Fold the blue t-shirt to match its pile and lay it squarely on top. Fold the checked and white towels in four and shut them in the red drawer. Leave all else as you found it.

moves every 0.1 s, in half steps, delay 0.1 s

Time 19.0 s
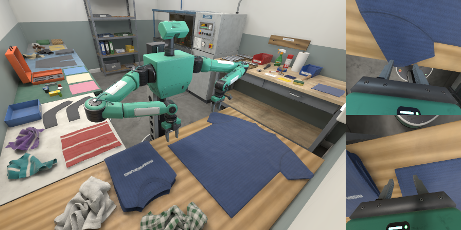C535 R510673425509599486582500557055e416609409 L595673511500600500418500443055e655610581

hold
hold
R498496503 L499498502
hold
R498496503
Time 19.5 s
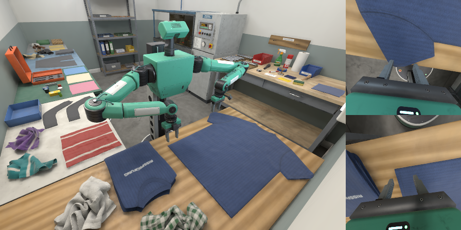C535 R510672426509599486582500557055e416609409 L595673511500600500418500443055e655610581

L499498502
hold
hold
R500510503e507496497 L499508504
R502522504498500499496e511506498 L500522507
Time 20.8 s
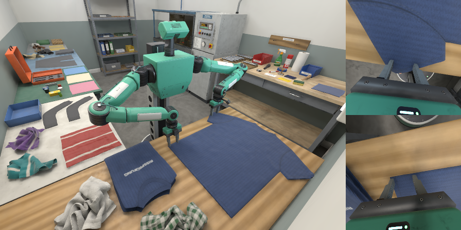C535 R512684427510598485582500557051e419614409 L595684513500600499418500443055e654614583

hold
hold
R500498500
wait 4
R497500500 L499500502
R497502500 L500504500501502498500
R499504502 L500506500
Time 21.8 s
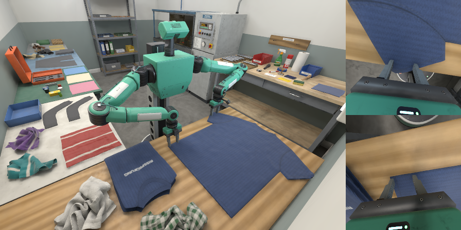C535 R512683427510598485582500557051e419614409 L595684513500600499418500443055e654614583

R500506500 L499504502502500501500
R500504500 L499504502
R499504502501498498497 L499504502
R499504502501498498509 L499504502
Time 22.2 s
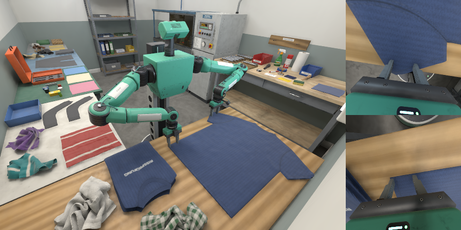C535 R512685426510598485582500557051e419614409 L596685513500600501418500443055e654615583

R500504500500500500500 L499504502
hold
L499504502
hold
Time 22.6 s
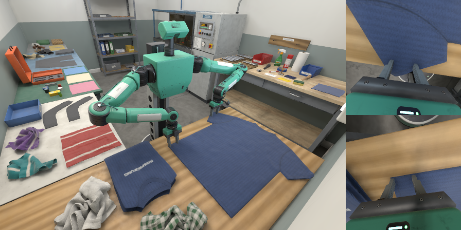C535 R512685426510598486582500557050e419614409 L595685513500600500418500443055e654615583

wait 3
R499504502500500500493 L499504502500500500491
R502504504
R504504505500500500492 L499504502500500500490
R505504506 L499504502500500500492
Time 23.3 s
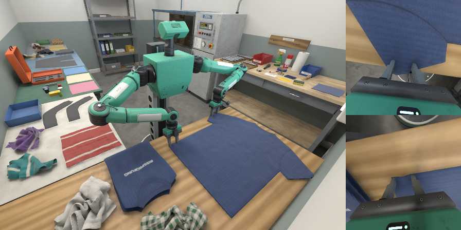C535 R512685426510598486582500557043e419614409 L595685513500600500418500443046e654615583

R505504506500500500492 L499504502501500498490
R507504507 L499504502501500498492
R507504507500500500493 L499504502500500500490
R507504507
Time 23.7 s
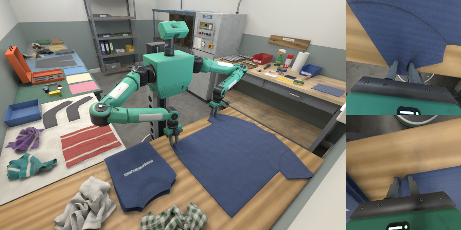C535 R513685427510598485582500557028e421615408 L595685513500600500417501444031e654615582

R505504506500500500493 L500504503500500500490
R505504506
R505504506500500500494 L500504503500500500491
R505504506
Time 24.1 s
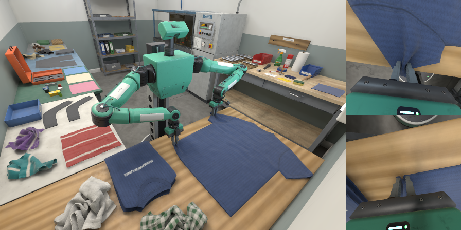C535 R515685428510598485582500557014e422615408 L595685513500600500417500444017e654615583

R505504506
R507504507
R505504506
hold
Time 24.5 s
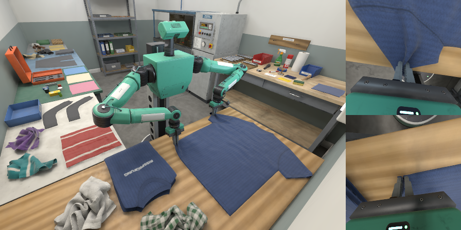C535 R516685429510598485582500557008e424616407 L595685513500600500417500444007e654615583

R500504503
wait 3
R500500503503502500500 L504492495
R500496503 L508480489501498498500
R499490502502502501495 L515464479503498500495
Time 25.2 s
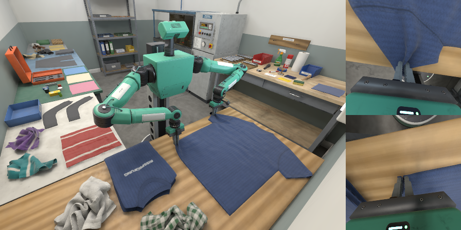C535 R516685429510598486582500557008e424616407 L596685513500600500417500444007e654615583

R499488502500500500500 L521454471
R499490502 L523450465503500502500
L524452463503500502500
L524454463505500504500
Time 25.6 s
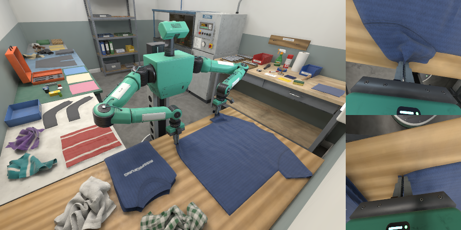C535 R517683429510599486582500557005e424615407 L600677507499600502418501443004e655612580

L525456462505500504500
R500498500 L525456462505500504500
R501496498 L525456462505500504500e500478466
R506488492 L524456463505500504500
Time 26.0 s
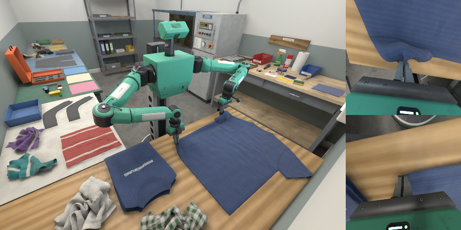C535 R517683429510599486582500557005e424615407 L605667499497600505418500443004e655608575

R511480485502500501500 L524456463505500504500
R515472476508500506500 L524456463505502504500
R518466471513500509500 L525456462505500504500
R524460468518500513500 L524456463506500502500
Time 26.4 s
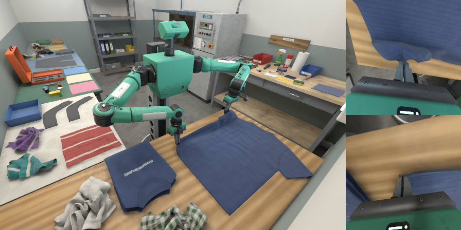C535 R519680426508599489582500557005e426613406 L611658491494599509418500443004e655604568

R525458466519500511500 L525456466506500502500
R523456465521500512500 L523458465505500504500
R521458468518500513500 L521460468503500502500
R514472481 L512474479502500501500
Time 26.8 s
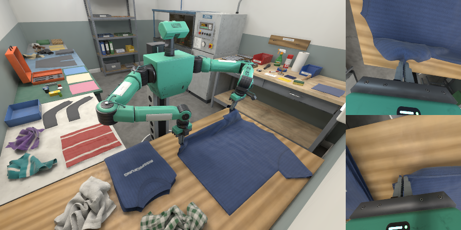C535 R524671419500600502582499557005e432609404 L616650483491599514418501443004e655601561

R505490494503500502500 L505490494
hold
R498498503
hold
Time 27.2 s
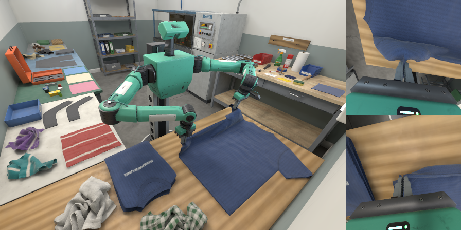C535 R526668416496600507582499557005e435608404 L618647480491599514418501443004e654600559

hold
R499500502
R499502502
hold
hold
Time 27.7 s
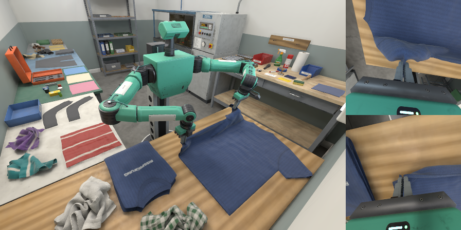C535 R526668416496600507582499557005e435608404 L618647480491599514418501443004e654600559

hold
hold
R508478486507502507500 L509480487503500502500
R518462469515502513500 L521464471505502504500
R528468458521500515500 L528470458504502505500e492482460
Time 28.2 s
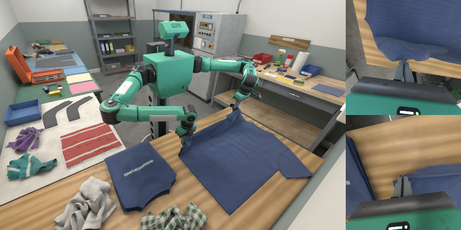C535 R527665414493599510583500556005e436607403 L619644478490598516418500443004e654600558

R528490458523500516500 L529492457505500504500
R525512462523500516500 L528514458505500504500
R523526465521500515500 L525528462505500504500
R522536466521500515500 L526538464505500504500
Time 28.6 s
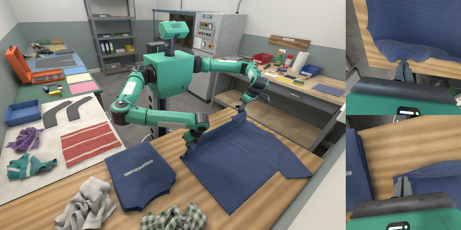C535 R533665406482595527582500557005e448607402 L625644469486597520417500444004e652598550

R523538465519500514500 L526540464505500504500
R524540468519500514500 L524540463505500504500
R522538469519500514500 L524540463506500502500
R518534471516500512500 L524538463506500502500
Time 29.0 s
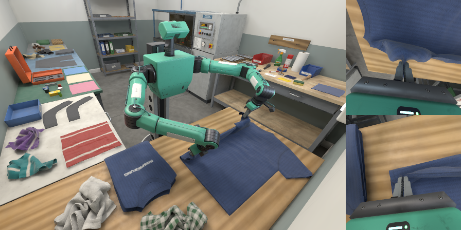C535 R538673398472587541582500557005e462613403 L631653461483596524418500443004e650602542

R516530475511500508500 L524540463505500504500
R510520483506500505500 L524540463505500504500
R507512490 L524540463503500502500e475514450
R501504496 L524540463503500502500
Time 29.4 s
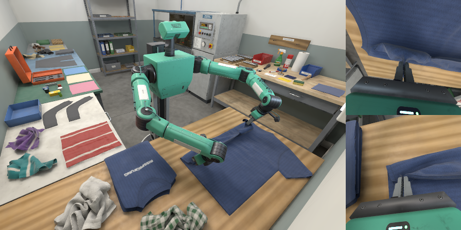C535 R541679393467582548582500557005e475617406 L637661453480594528418500443004e646606532

L524540463505500504500
L524540463506500502500
R500498500 L524540463506500502500
L524540463
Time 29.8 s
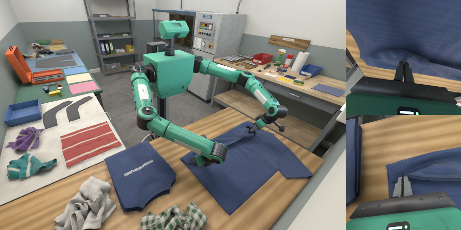C535 R541679393467582547582500557005e476617406 L642670445478592532418500443004e640610521

L524540463502500501500
L521532471
L512522479
L506510492
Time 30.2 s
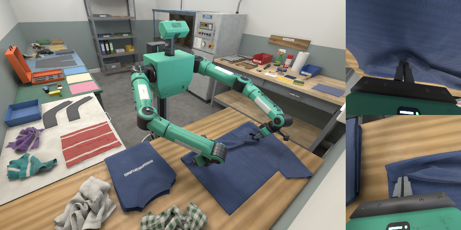C535 R542679392467582547582500557005e476617406 L647678438476591534418500443004e630614508

L500502500
hold
hold
hold
hold
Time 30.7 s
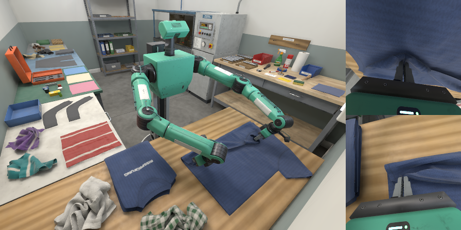C535 R541679393467582547582500557005e476617406 L648679437477591533418500443004e628615505

R498498503
hold
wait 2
R494494508 L491488513
R489488515498500499500 L484478523
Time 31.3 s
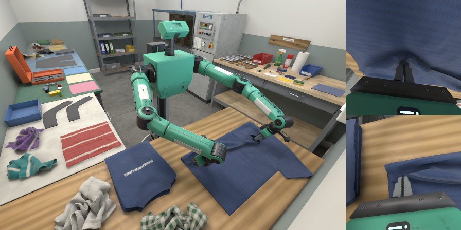C535 R541679393467582547582500557005e476617406 L648679437477591533418500443004e627615505

R485482521497500498500 L477464538
R482478524497500498500e474476491 L470456545e544480552
R482478529497500498500e475466490 L466450550e542476555
R482478529497500498500e474472491 L466452550e534480549
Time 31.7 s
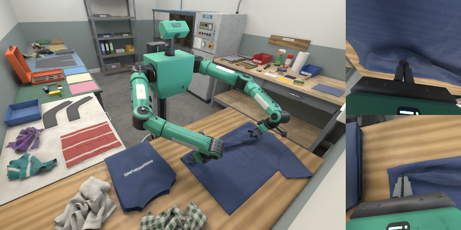C535 R539677396468583546582500557005e470615405 L643673443478592533418500443004e637612516

R480480528 L468450548e529484548
R480478528498500496500 L468452548e525482543
R480480528497500498500 L466454550e523478544
R479480529497500498500 L466454550e521466540
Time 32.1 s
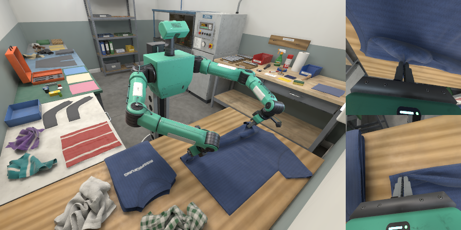C535 R535673402470585544582500557005e463610403 L637663453478592533418500443004e644607528

R480480530495500496500 L465456551e521464540
R479484529495500496500 L464462553500500500500e517476545
R480482528495500496500 L464462553498502499500
R479486529495502496500 L464464553
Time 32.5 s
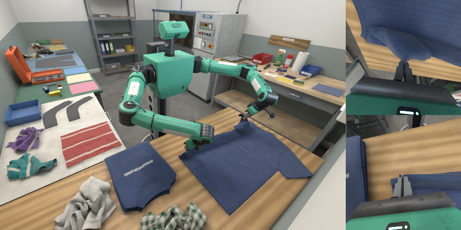C535 R531669408472587541582500557005e456607402 L630655463478592533418500443004e649601538

R480492530495502496500 L463466555497500500500
R478498531495500496500 L462472556
R479506532495500496500 L462490556497500498500
R479510529495500496500 L463508555497500498500
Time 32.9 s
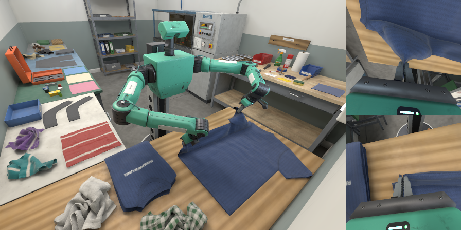C535 R527668414474589538582500557005e449606402 L622648474479593531418500443004e652598548

R482512524497500498500 L470516545497500498500e506504532
R487508518497500498500 L478514534e506502526
R493504510 L487506518498500499500
hold
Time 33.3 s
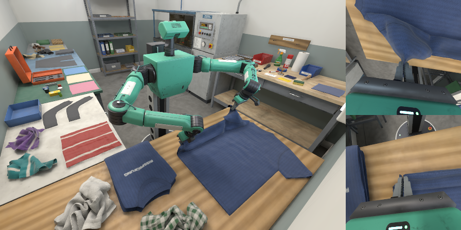C535 R524670419476590535582500557005e444607402 L616651483480594529418500443004e654599556

hold
hold
hold
hold
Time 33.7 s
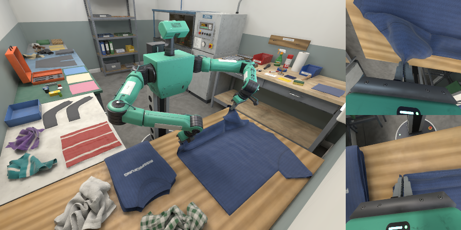C535 R523670419476591535582500557005e444607403 L615651484481594529418500443004e654599557

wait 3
R498498503 L498498503 B501500500
R495498506 L495498506 B502500500
R494498508 L494500508 B504500500
R493498510 L493500510 B506500500
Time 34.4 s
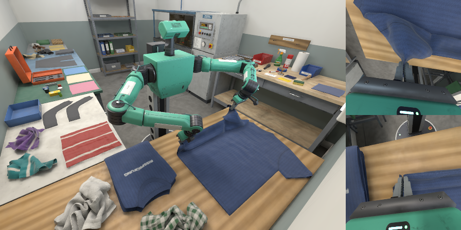C535 R523670419476591535582500557005e444607402 L615651484481594528417500444004e654599557

R491498513 L491498513 B508500500
R489500515 L489498515 B509500500
R487500518 L487498518 B510500500
R485498521 L485498521 B511500500
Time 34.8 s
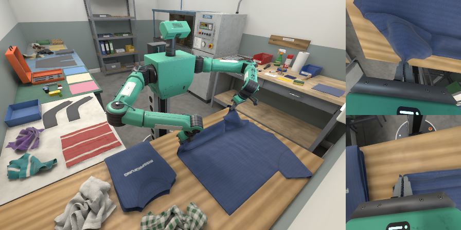C535 R524670419476591535582500557005e444607400 L615651484481594528417500444004e656599556

R484498523 L484498523 B512500500
R484498523 L484498523 B513500500
R482498524 L484498525 B514500500
R483498527 L483498527 B515500500
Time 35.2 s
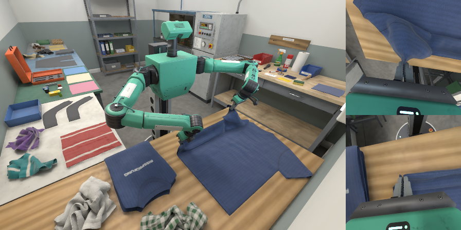C535 R523670419476591535582500557005e444607396 L615651484481594528417500444004e659600555

R482498529e492496501 L482498529 B516500500
R482498529 L479498529 B517500499
R479498529 L480498530 B517500499
R479498529 L479498529 B517500500
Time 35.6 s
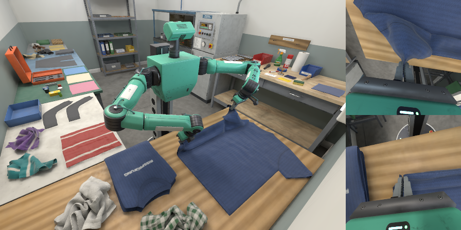C535 R523670419476591535582500557005e445607391 L615651484481594528417500444004e663600553

R479498529 L478498531 B517500500
R481498530e493502503 L479498532e500494517 B518500500
R481498530e489498502 L481500530 B518500500
R481498530 L480498528 B517500500
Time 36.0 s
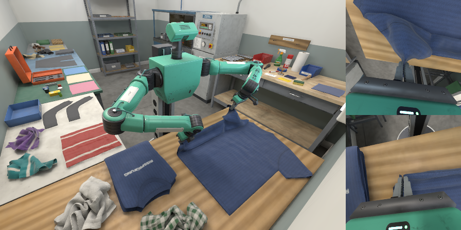C535 R523670419476591535582500557005e445607386 L615651484481594528417500444004e668600551

R480498528 L479498529 B516500500
R479500529 L481498530 B516500500
R480498528 L482498529 B516500500
R482498524 L482498524 B515500500
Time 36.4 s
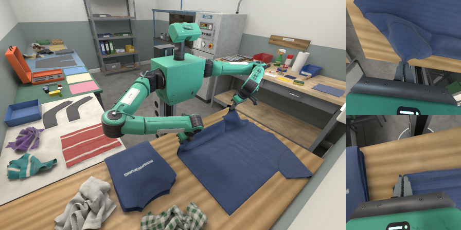C535 R523670419476591535582500557005e446607381 L615651484481594528417500444004e672599549

R484500523 L484498523 B514500500
R486498522 L484498523 B513500500
R485498521 L485498521 B512500500
R487498518 L487498518 B510500500
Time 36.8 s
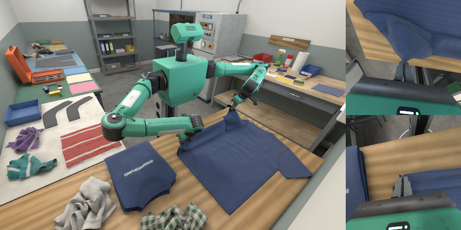C535 R524670419476591535582500557005e447608377 L615651484481594528417500444004e675599547

R488500516 L488498516 B509500500
R489498515 L489498515 B507500500
R492498511 L493498513 B506500500
R494498508 L496498509 B505500500
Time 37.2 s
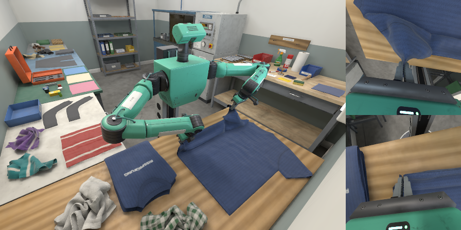C535 R523670419476591535582500557005e448608374 L615651484481594528417500444004e677599545

R495500506 L495498506
hold
R498498503
hold
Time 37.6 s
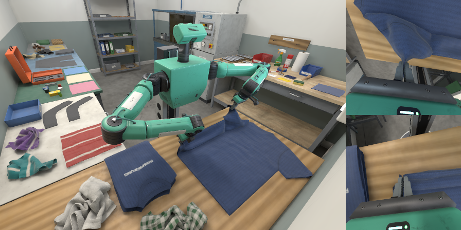C535 R523670419476591535582500557005e448608373 L615651484481594528417500444004e678600545

L499500502
hold
hold
hold
R501500498503500502500 L496512505505500504500
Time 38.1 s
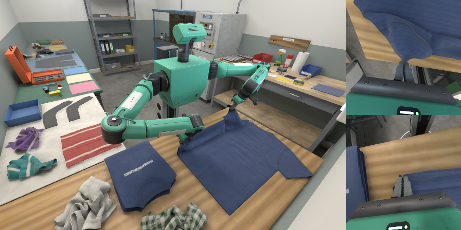C535 R523670419476591535582500557005e448608373 L615651484481594528417500444004e678600545

R504504495506500505500 L495526506510500507500
R507508490511500508500 L504536495516498512500
R509508487515500511500 L512538479521498515500
R512506484516500512500 L523530465523500516500
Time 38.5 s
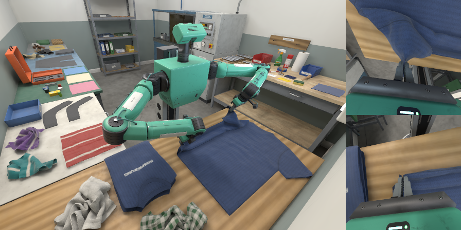C535 R524671418473588539582500557005e450609372 L615656484476591534418500443004e678602543

R510504483515500511500 L530522455521500515500
R511502485516500509500 L532516452521500512500
R509502484514500508500 L532518452519500511500
R512504484513500509500 L532520452516500512500
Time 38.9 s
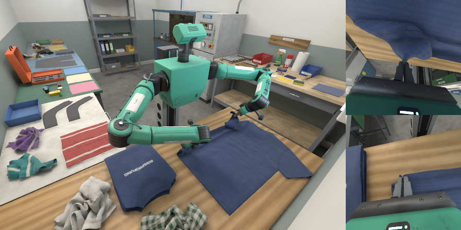C535 R527672414466581549582500557005e455612372 L621661475466581548418500443004e678607533

R511506481513500509500 L531526453515500511500e491514441
R513510482515500511500 L530528455511500508500
R511512481515500511500 L530530455511500508500e487504439
R513512482513500509500 L532530456513500507500e485498435
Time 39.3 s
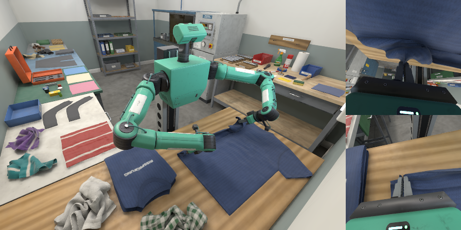C535 R530674410461573557582500557005e460614371 L628667465460572557418500443004e676610521

R514512481513500509500 L530530455514500508500e482492430
R512514479513500509500 L531530453511500508500e477500426
R514514481513500509500 L530530455511502508500e472500426
R512512484510500507500 L525524466510502507500e474496434
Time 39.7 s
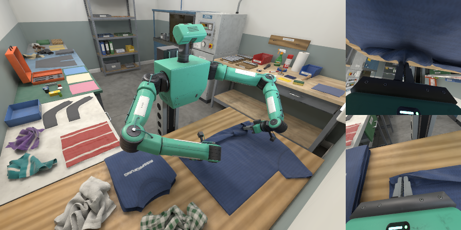C535 R533676406456563564582500557005e466618371 L635673455455563564418500443004e672609508

R507508490508500506500 L518518476508500503500
R502502497 L508506489
L501502498500500500500
R499498502
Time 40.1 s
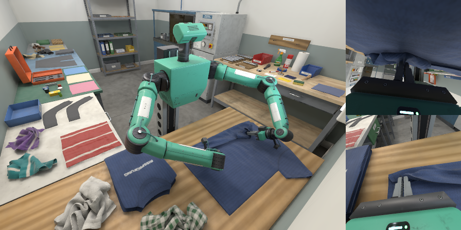C535 R535679403454557568582500557005e471620371 L639677449453557567418500443004e668610498

hold
hold
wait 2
R500498500 L502498501
hold
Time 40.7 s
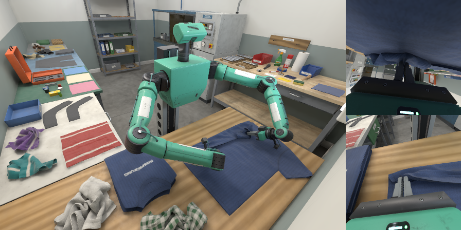C535 R535678403454558567582500557005e471620371 L639677450453558567418500443004e668610498

hold
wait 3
E503506
E511521
E519534
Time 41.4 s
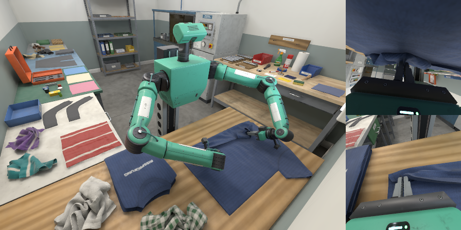C535 R535678403454558567582500557005e471620371 L639677449453558567418500443004e668610498

E519535
hold
hold
hold
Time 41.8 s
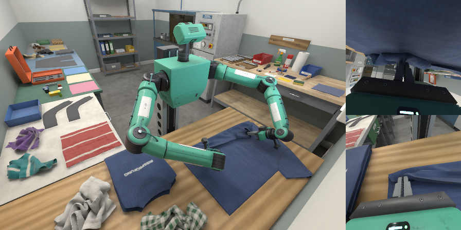C535 R535678403454558567582500557005e471620371 L639677449453558567418500443004e668610498

hold
hold
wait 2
R499500502 L502500494
L509500487
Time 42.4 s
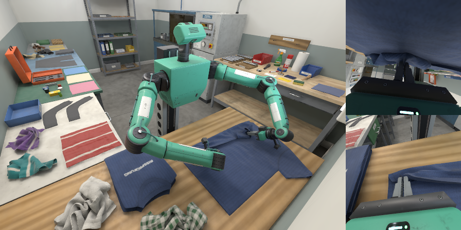C535 R535678403454558567582500557005e471620371 L639677449453558567418500443004e668610498

R500500500 L514500478
R501500498 L518500473e481496460
R501500498500500503500e513496498 L516502475e480490459
R500500500e515488497 L511500481e486492467
